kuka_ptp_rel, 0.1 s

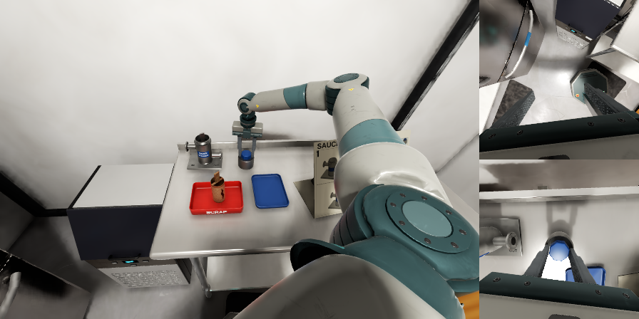R joints 89 60 -109 82 -86 69 -113, 604 -482 1003, 0 0 -100, -73 -69 0, 50. L joints -10 118 24 140 -66 77 -125, 352 396 1255, 5 1 -100, -3 -100 -2, 128. Torso joints 860. Base. Head -40 44. Camera 102 -13 1595, 56 -48 -68, -64 -77 1

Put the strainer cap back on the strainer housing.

R: PTP_REL {A1 0.56, A2 0.20, A3 0.13, A4 0.31, A5 0.06, A6 0.67, A7 0.10}
R: GRIP(40.3)
